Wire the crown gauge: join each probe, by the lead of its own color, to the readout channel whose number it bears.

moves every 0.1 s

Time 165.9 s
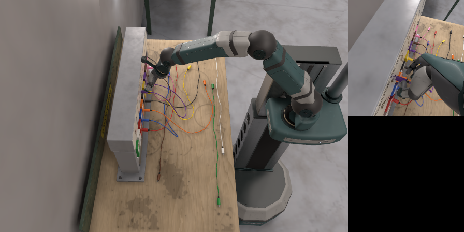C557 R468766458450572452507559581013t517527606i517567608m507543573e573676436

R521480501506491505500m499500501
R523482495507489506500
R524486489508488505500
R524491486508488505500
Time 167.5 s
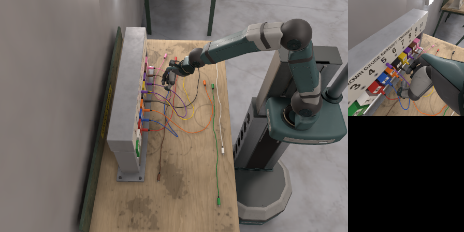C557 R488757453453575453475539588013t517527606i517567608m506543574e595661431

R500500502 B484500466
R500500502 B479501456
B474501446
R501500501 B470502439
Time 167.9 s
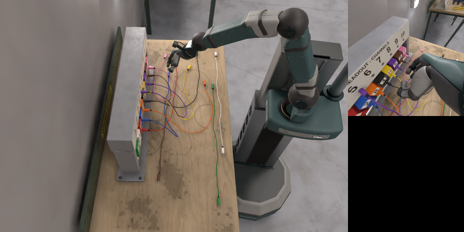C557 R493757485447575461488539591013t517527606i517567608m506543574e595661444

R501500501500500500500 B467502432
B465502427
R500499500 B463503423
B462503420
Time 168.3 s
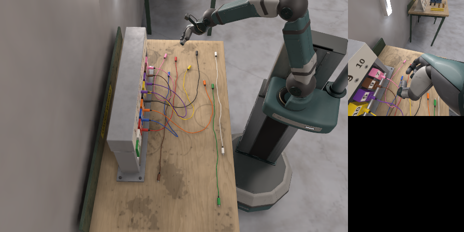C557 R507757523440575472506539592013t517527606i517567608m506543574e600661466

R501500501 B461503420
B462503423
B464503425
B467502431
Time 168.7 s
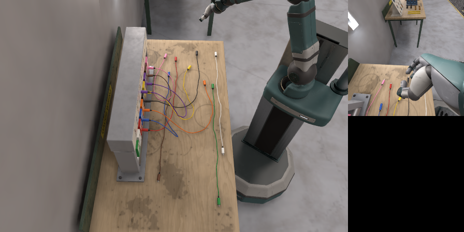C557 R537757570435575488529539587013t517527606i517567608m506543574e611661488

B470502438
B474502445
R500499499 B478501453
B483501465
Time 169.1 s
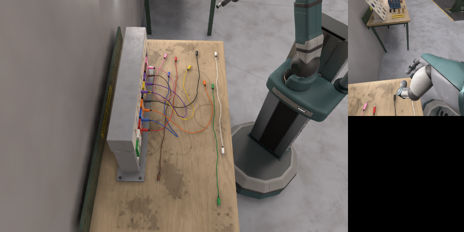C557 R561757593434575498542539582013t517527606i517567608m506543574e622661502

R499500499 B488501475
B493501486
R499500499
hold
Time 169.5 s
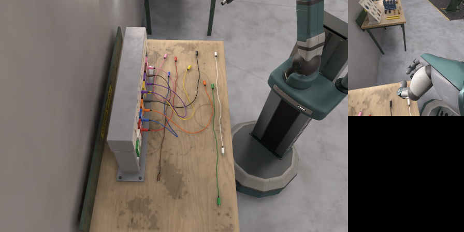C557 R566757598434575500545540580013t517527606i517567608m506543574e625661506

hold
hold
hold
R500504499502497498500t500498500i500501500 B500500500
